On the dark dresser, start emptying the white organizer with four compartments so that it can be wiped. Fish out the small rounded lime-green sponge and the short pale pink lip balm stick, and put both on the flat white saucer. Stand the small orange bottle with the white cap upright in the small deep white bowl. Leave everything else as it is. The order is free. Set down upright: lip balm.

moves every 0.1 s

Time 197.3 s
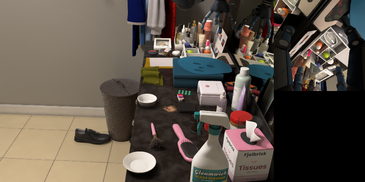C526 R615625701500600500400500507150t500414647i586500647m500586647r414500647e562581666

hold
R498501502501503499500t500504500i496500500m500496500r504500500
R494502506502508498500t500507500i493500500m500493500r507500500
R491503508503512497500t500510500i490500500m500490500r510500500
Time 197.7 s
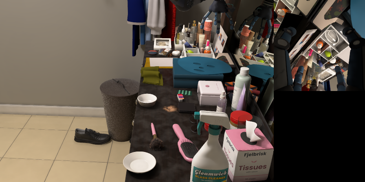C526 R614625703502600502401502515144t500420647i580500647m500580647r420500647e561583665

R491503508503513497500t500510500i490500500m500490500r510500500
R491505508502513498500t500509500i490500500m500490500r510500500
R492505509502513499500t500507500i490500500m500490500r510500500
R492506508501513500500t500505500i489500500m500489500r511500500
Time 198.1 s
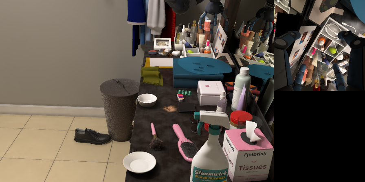C526 R610627707506600504406504535121t500431647i568500647m500568647r432500647e556586665

R493506508500514501500t500505500i489500500m500489500r511500500
R495507507500513502500t500506500i489500500m500489500r511500500
R496507505499509502500t500507500i489500500m500489500r511500500
R496507504499506502500t500508500i489500500m500489500r511500500
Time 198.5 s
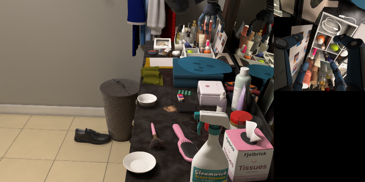C526 R607630710504600502414502550100t500438647i555500647m500555647r445500647e555586667

R497506504499504502500t500508500i489500500m500489500r511500500
R497506503499503502500t500509500i488500500m500488500r512500500
R498506502500503501500t500509500i488500500m500488500r512500500
R498507502500503501500t500509500i488500500m500488500r512500500
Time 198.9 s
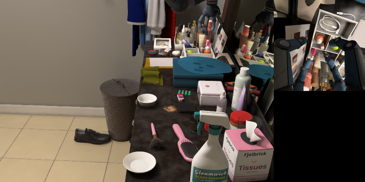C526 R606633711501600501416500555076t500449647i541500647m500541647r459500647e555585668

R498507502499503501500t500509499i488500499m500488499r512500499
R499507502t500510500i488500500m500488500r512500500
R499507501500502500500t500511500i494500500m500494500r506500500
R499508500500503501500t500511500i495500500m500495500r505500500
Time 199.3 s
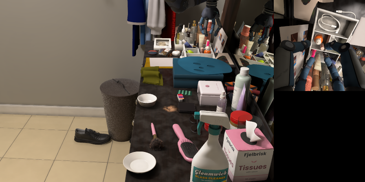C526 R605636711500600500419500558052t500462647i530500647m500530647r470500647e555585668

R499507501500503501500t500511500
R500507501500502500500t500501499i497500499m500497499r503500499
R500507501500502500500t500508497i486500495m500486495r514500495
R499507500499503500500t500502500i499500500m500499500r501500500
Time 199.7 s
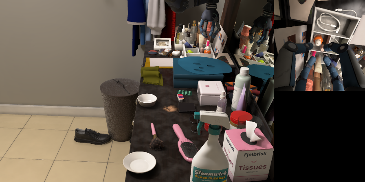C526 R605640712500600500421500561036t500470645i522500645m500522645r478500645e555585668

R499507501500503500500t500503501
R500506501t500502501
Rt500505498i492500497m500492497r508500497
R500500500t500502500i501500500m500501500r499500500
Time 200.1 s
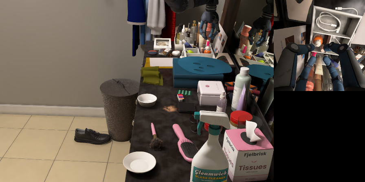C526 R605642712500600500422500563035t500473646i525500646m500525646r475500646e555585669

hold
hold
R501507501i503500501m500503501r497500501
R503518502
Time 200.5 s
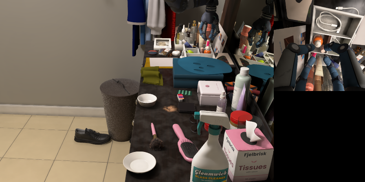C526 R605644712500600500422500563037t500473646i526500646m500526646r474500646e555585669

R504526502499500499500
R503531502
R502529502501500500500e502495506
R502522501e498496508
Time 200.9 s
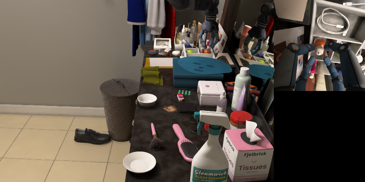C526 R607657713500600500422500563037t500473646i527500646m500527646r473500646e557583670

R500513500500500499500
R500506499
hold
hold
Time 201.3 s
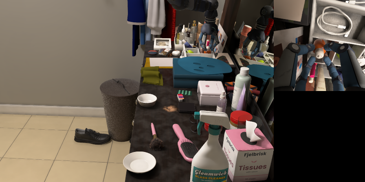C526 R607659713501600500422501563037t500473646i527500646m500527646r473500646e556583671

hold
Rt500503500i496500500m500496500r504500500
Rt500505500i495500500m500495500r505500500
hold
Rt500505500i495500500m500495500r505500500
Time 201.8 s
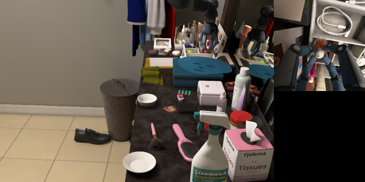C526 R607659713501600500422501563028t500478646i522500647m500522647r478500647e556583671

Rt500505500i495500500m500495500r505500500
Rt500505500i495500500m500495500r505500500
Rt500505500i495500500m500495500r505500500
Rt500501499i499500499m500498499r501500499
Rt500505497i492500496m500491496r508500496
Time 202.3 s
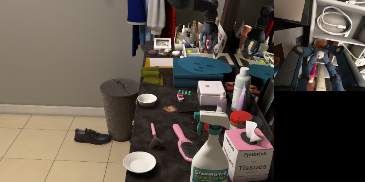C526 R607659713501600500422501563021t500482647i519500647m500519647r481500647e556583671

Rt500510495i485500492m500484492r515500492
Rt500513493i481500490m500481490r519500490
hold
hold
